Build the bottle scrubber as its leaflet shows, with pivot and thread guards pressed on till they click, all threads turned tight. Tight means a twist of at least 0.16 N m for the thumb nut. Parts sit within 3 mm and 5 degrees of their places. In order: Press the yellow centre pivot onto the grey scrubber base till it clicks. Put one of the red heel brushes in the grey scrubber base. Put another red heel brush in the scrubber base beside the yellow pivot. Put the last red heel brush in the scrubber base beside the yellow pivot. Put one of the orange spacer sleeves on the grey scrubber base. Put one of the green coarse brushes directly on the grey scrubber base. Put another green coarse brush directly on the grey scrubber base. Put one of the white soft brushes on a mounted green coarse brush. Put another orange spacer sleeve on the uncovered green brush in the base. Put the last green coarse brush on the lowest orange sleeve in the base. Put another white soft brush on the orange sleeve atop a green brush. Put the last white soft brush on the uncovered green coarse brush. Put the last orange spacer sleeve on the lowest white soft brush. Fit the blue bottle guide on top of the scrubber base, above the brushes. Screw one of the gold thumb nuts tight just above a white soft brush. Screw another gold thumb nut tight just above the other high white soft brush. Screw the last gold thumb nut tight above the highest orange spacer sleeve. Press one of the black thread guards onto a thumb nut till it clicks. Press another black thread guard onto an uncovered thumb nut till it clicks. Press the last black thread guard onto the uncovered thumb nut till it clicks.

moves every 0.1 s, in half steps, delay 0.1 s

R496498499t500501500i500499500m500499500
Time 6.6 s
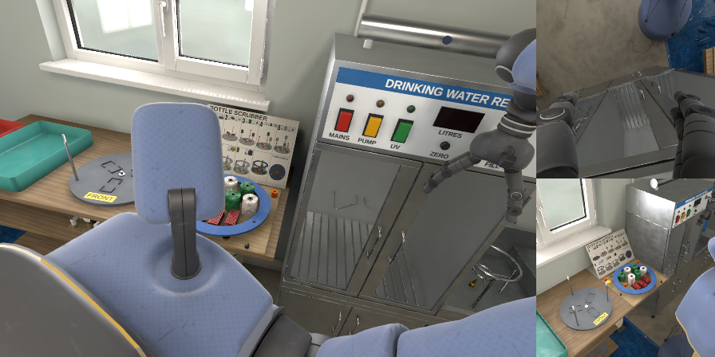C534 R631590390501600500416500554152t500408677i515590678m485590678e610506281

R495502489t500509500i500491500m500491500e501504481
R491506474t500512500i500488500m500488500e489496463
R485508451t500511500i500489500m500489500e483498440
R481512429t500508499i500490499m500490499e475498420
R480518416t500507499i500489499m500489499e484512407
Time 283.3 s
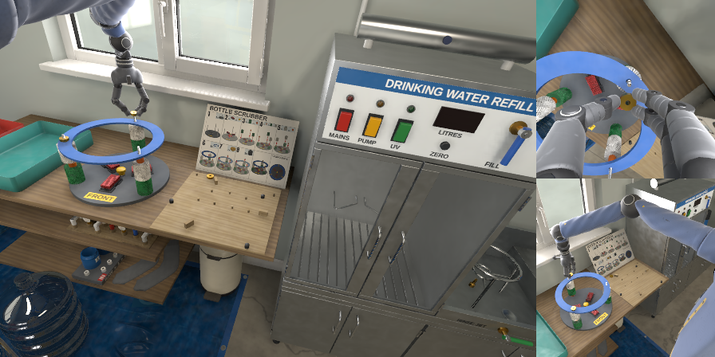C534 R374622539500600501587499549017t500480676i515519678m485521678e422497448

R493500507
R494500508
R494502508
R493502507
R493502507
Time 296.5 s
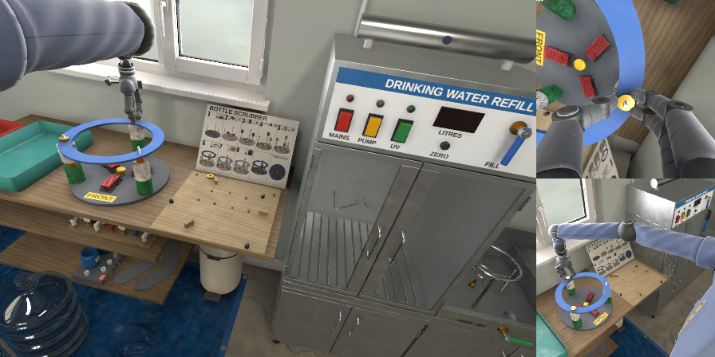C534 R373630545500600500504500600018t500477676i515517678m485518678e417530449

R494498498501588498500t500507498i500496498m500495498e492498502
R495498497500558500500t500503499i500499499m500498499
R495498497500520500500t500499500i500501500m500501500
Rt500498500i500502500m500502500
Rt500496500i500503500m500503500
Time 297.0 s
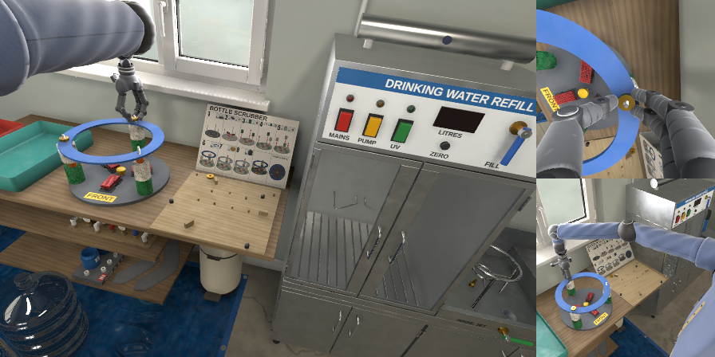C534 R372630545500600500546500589022t500475676i515519678m485520678e417530449

Ri500503500
Rt500499500
Rt500501500
R499500497500496500500t500502500
R499500497500462500500e494484501
R499500497500424500500
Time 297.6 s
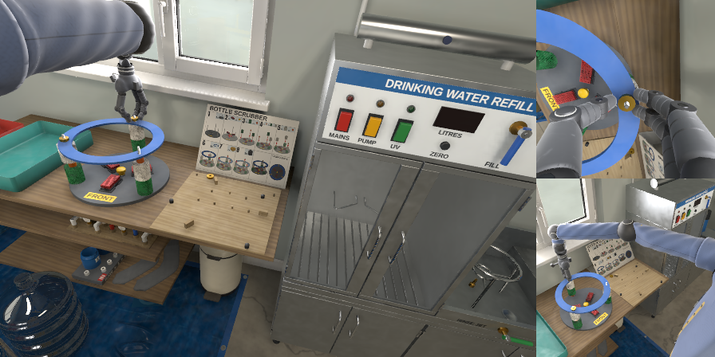C534 R372630545500600500541500591025t500474676i515522678m485522678e417528449

R499498497500406500500
R499498497500402500500
R499500497500400500500
R499500497499402502500e490478500
R499500497499402502500
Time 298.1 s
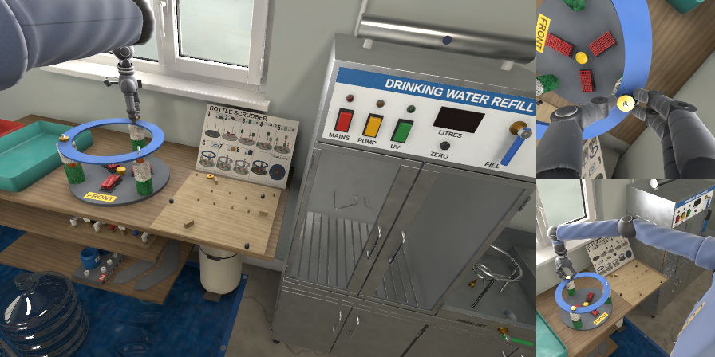C534 R373631545500600500453500588025t500474676i515522678m485522678e417523449

R498498499502400501500i500502500m500502500
R499502497500400500500i500503500
R500498500500398500500m500502500
R497498501500398500500e484472502
R498500499500398500500t500499500m500501500
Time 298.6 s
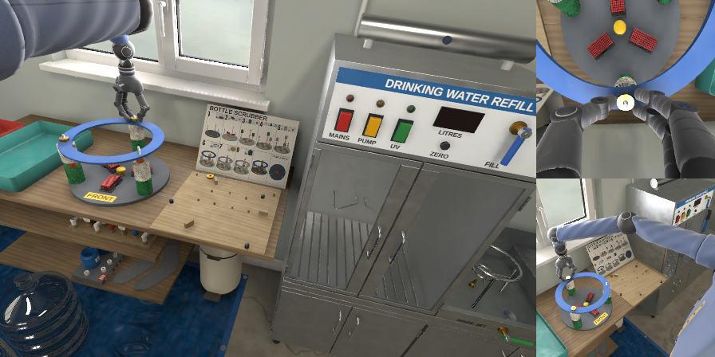C534 R373630545500600500401500511027t500474677i515524678m485524678e416516449

R498498496500398500500
R498498499500398500500
R498500499500396500500
R497500498499396502500e480468501
R497498498499398502500
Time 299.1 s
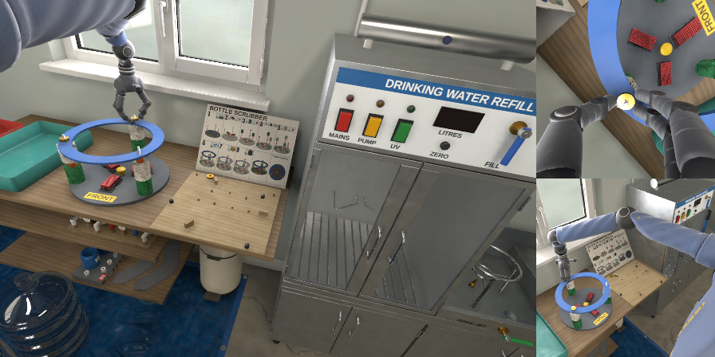C534 R373631545500600500437500422029t500473677i515525678m485525678e413507449

R498500499502398501500
R499504497502398501500
R499498497500396500500
R498498496500396500500
R497498498502398501500
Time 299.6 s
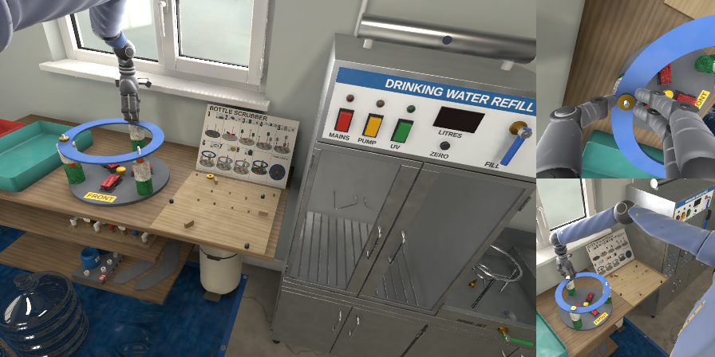C534 R372631545500600500532500405029t500473677i515525678m485525678e408498449

R498500496502400501500
R498498496500402500500
R499498497500406500500t500505500i500496500m500495500
R499500497499408502500
R499500497499408502500t500505500i500496500m500495500
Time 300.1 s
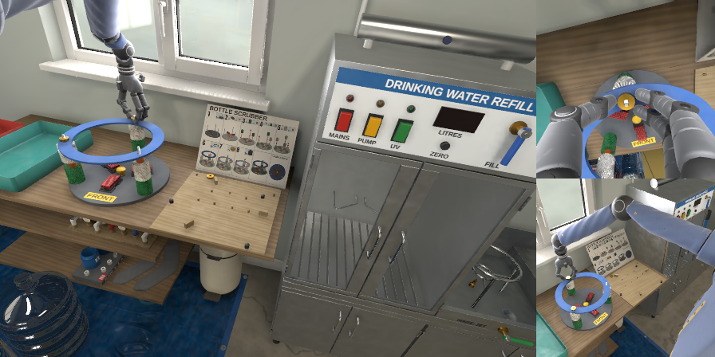C534 R372630545500600500596500471025t500475677i515523678m485523678e406493448

R498500496500406500500t500499500i500496500m500495500
R499500497500410500500i500496501m500499500
R499500497500442500500i500496501
R498500499500480500500t500505498i500499499m500498499
R497500498t500509497i500498498m500495498
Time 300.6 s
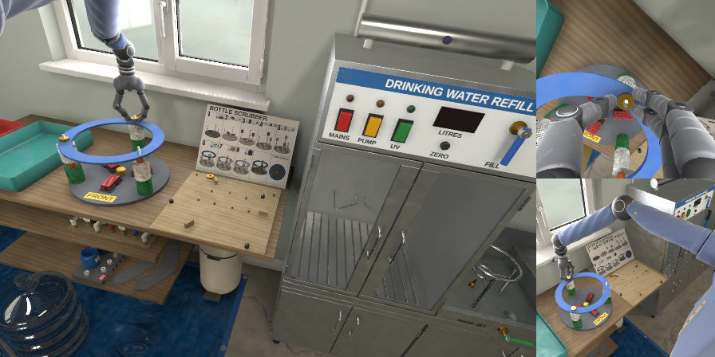C534 R372630545500600500592500540023t500474677i515519679m485519678e406493448

Rt500508498m500496499
R499498497500506500500t500507498i500496498m500495498
R498498499500538500500e518534505
R498500499501578498500t500507498
R498500499501598498500i500495498m500494498
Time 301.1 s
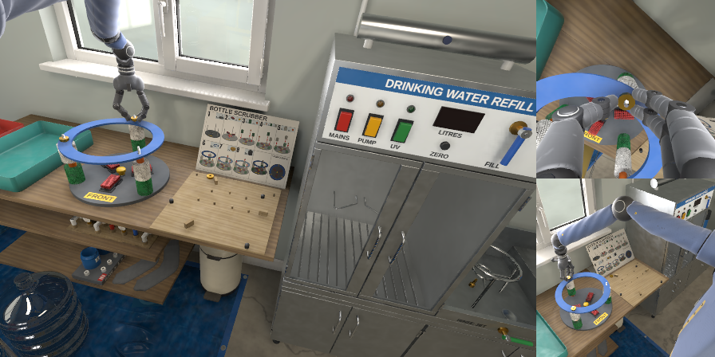C534 R372630545500600500598500520020t500477676i515519678m485519678e409498449

R497500498500602500500t500508497m500494498
R497500498500602500500t500509497i500494498m500493498
R497500498501602498500
R497498498501602498500
R497500498500602500500
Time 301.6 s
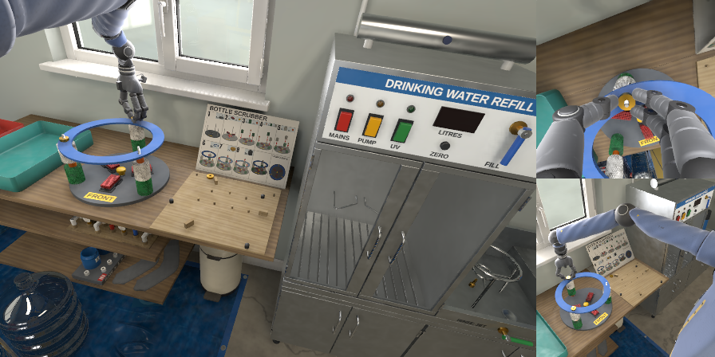C534 R372630545500600500571500430019t500477676i515520677m485519678e414508449

R497500498500596500500
R497500498501588498500e496526502
R497500498501588498500
R497500498500594500500
R497500498500600500500
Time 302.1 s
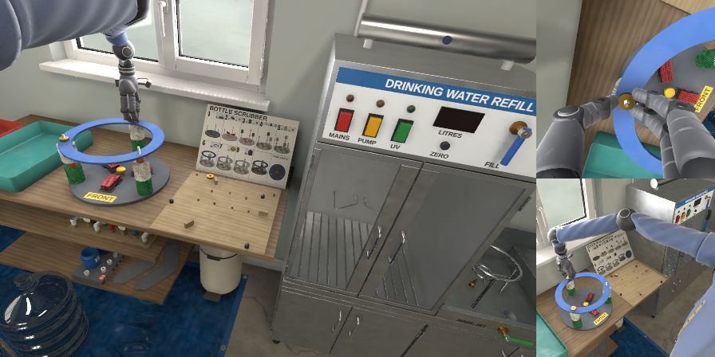C534 R373631545500600500488500401019t500477676i515520677m485518678e416516449

R497498498500602500500
R497500498500602500500
R495500497500600500500
R495498497501598498500e490518500
R495498497501598498500
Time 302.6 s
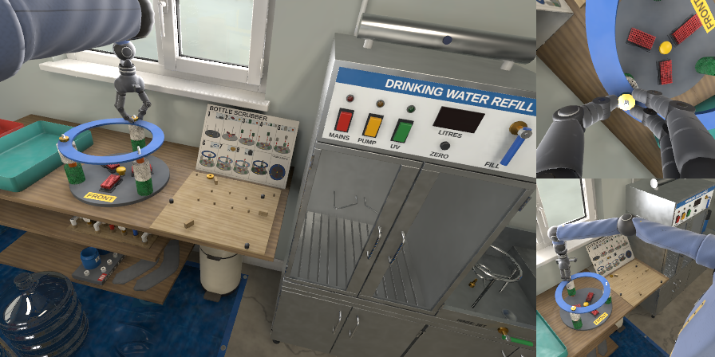C534 R373631545500600500411500454019t500477676i515519677m485518678e417523449

R495500497500598500500
R495500497500598500500
R494498498500598500500
R492498497500598500500
R492500497501598498500
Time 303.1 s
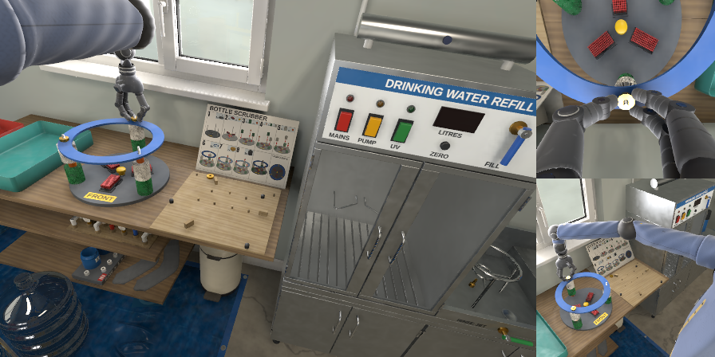C534 R373631545500600500411500546019t500477677i515519677m485517678e417529449

R492498497501596498500e491508499
R492498497500596500500e494500498
R494498498500594500500e492500502
R494498498500594500500e490500500
R494498498501594498500e490500500
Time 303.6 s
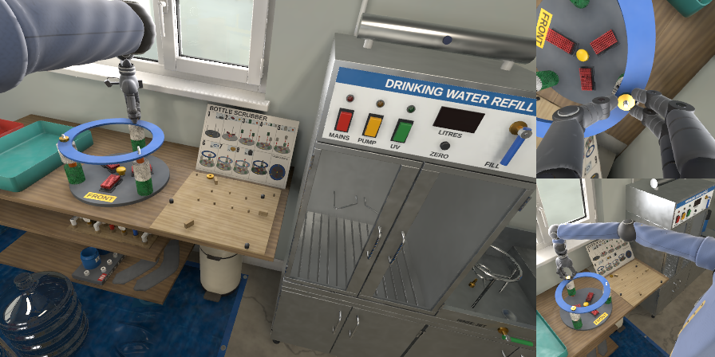C534 R373631545500600500484500599019t500477677i515518677m485517678e417530449

R494498498501594498500e490498500
R492498497502578501500t500505498i500497499m500497499
R494498498502542501500t500501500i500499500m500499500e491498499
R494498498t500499500i500501500m500501500
Rt500497500i500503500m500502500
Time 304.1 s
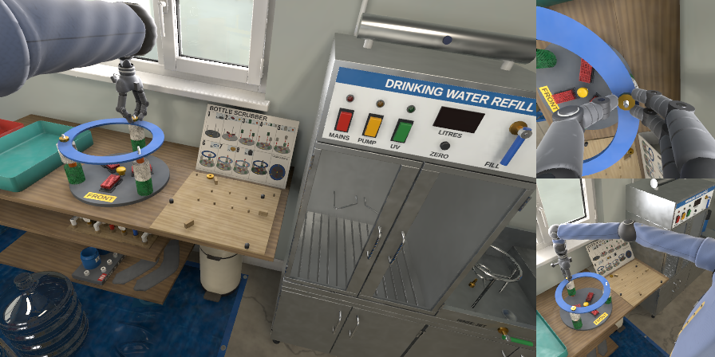C534 R373630545500600500546500589020t500476677i515519677m485518678e417529449

Rt500497500i500504500m500503500
Rt500497500m500501499
Rt500499500
Rt500501500m500500499
R499500497500484500500t500501500
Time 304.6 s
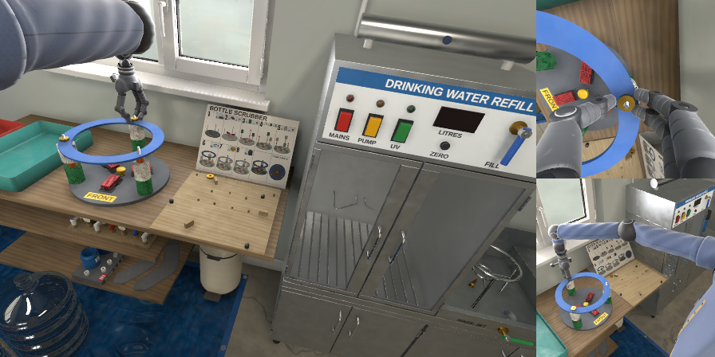C534 R372631545500600500546500589027t500473677i515523677m485522678e417529449

R499500497500444500500e494484501
R499500497500414500500
R498498496500402500500
R498500496500402500500
R500500500500402500500
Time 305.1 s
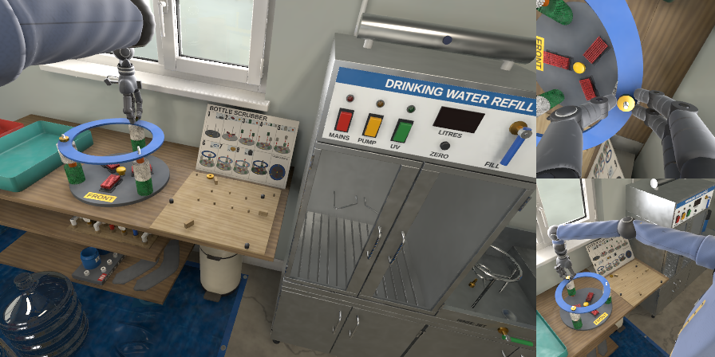C534 R372631545500600500472500596026t500474677i515523677m485522677e418525449

R501500498500402500500m500503501e489476502
R499500497500402500500
R498498499500400500500i500501500
R498500499500400500500m500501500
R498498499500398500500
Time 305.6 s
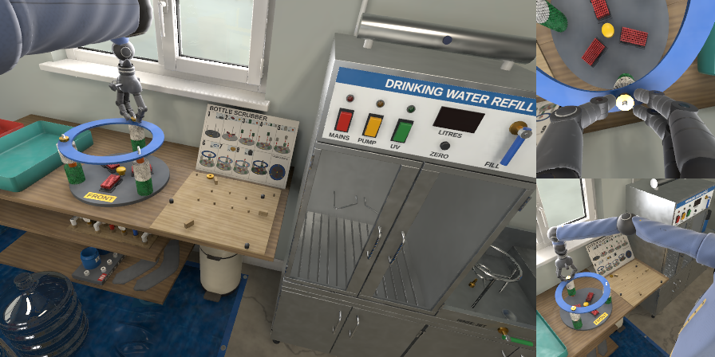C534 R373630545500600500405500532028t500473677i515523677m485524678e416519449

R499500497500398500500e491474503
R499500497500398500500
R499500497500398500500
R498498499500398500500e484468502
R498500499500396500500i500501501
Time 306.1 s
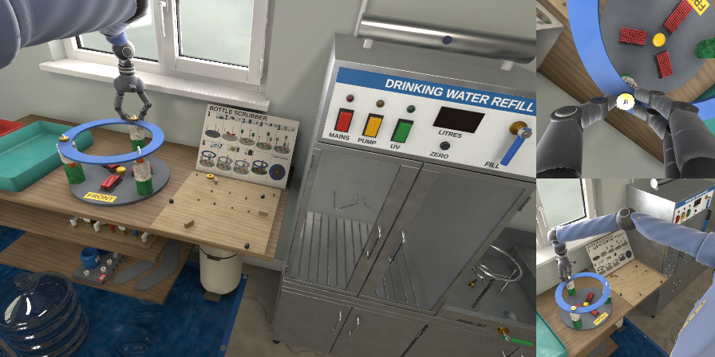C534 R373631545500600500422500438028t500473677i515524677m485524678e415510450

R497498498499396502500
R497500498500398500500
R498500499500398500500m500501500
R499500497500398500500e478464497
R497498498502398501500
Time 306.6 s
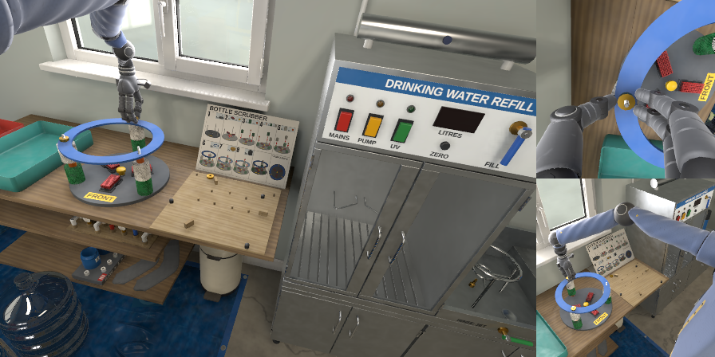C534 R372631545500600500510500401029t500473677i515525678m485525678e410501449

R498498496500398500500
R499498497499396502500
R498500496499400502500
R498500496500404500500t500502500i500498500m500498500
R498498499502408501500t500506500i500494500m500495500
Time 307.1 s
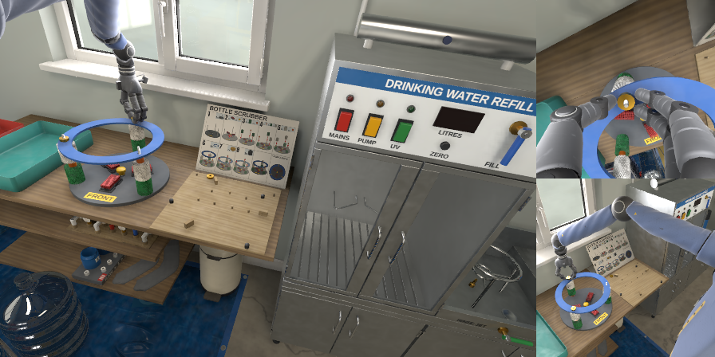C534 R372631545500600500588499453028t500474677i515524678m485525678e405494448

R499498497501408503500
R498500496500406500500t500506500i500494500m500495500
R498500496500406500500t500500499i500494500m500495500
R498500496500422500500t500502499i500499500m500499500
R501502496500458500500t500505498i500497498m500497498
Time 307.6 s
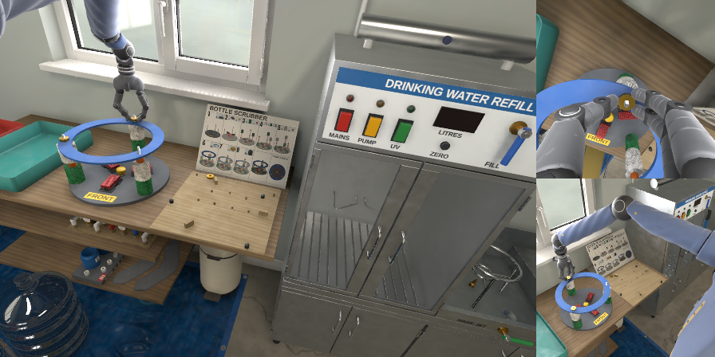C534 R372630545500600500594500535021t500476677i515518679m485520679e406493448

Rt500510497i500496498m500496498
Rt500512496i500493497m500493497
R499500497m500494498
R498500499500516500500e508526503
R498500499500556500500e520546506
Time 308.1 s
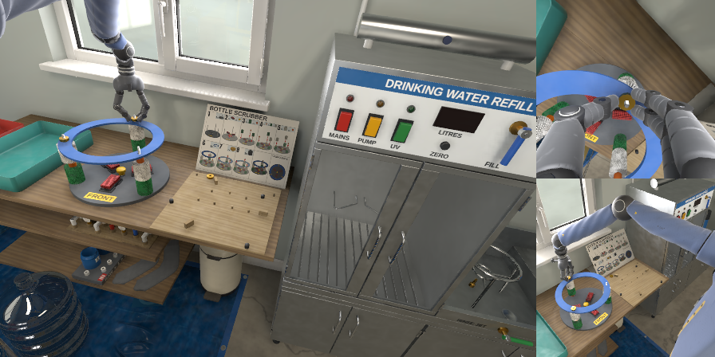C534 R372631545500600500593500536018t500479677i515518678m485520678e407495448

R498500499500588500500
R498500499501600498500
R499500497501604498500
R498500496500604500500
R498500496500604500500
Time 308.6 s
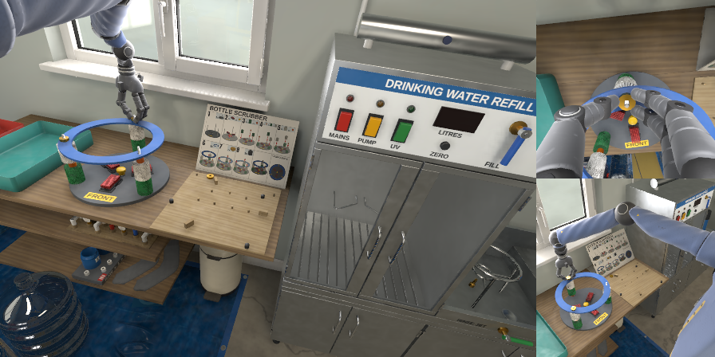C534 R372631545500600501585501447018t500479677i515518678m485520677e414506449

R497498498498602499500
R498500496498600499500
R496500495501594498500
R496498495501586498500e497522501
R495498497500588500500
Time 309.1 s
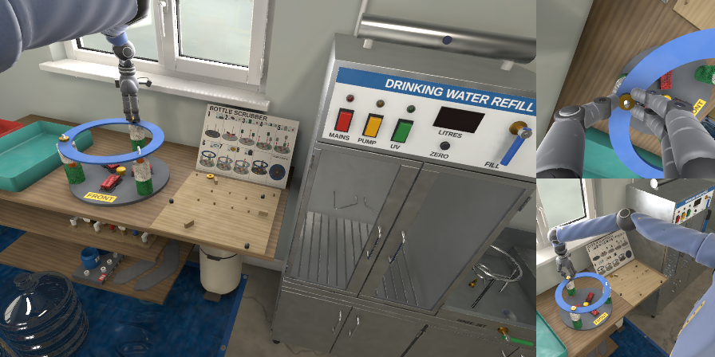C534 R373631545500600500508500400017t500479677i515518678m485519677e416514449

R495500497500596500500
R495498497500602500500
R495500497500602500500
R493498496500600500500
R493498496501600498500
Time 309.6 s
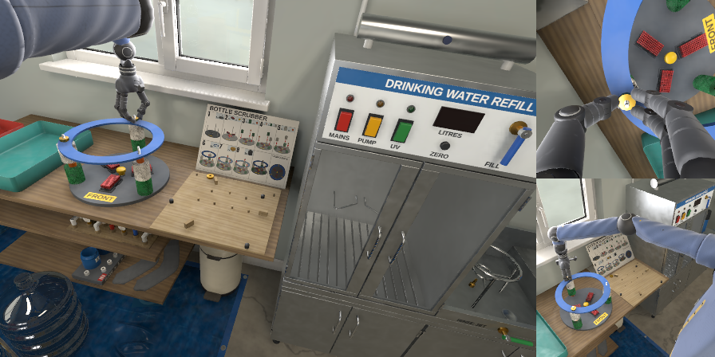C534 R373631545500600500423500437017t500479677i515518678m485519677e418522449

R492498497501598498500
R492498497500598500500
R492498497500598500500e488516499
R492498497500598500500e492512502
R492498497501598498500e493516500
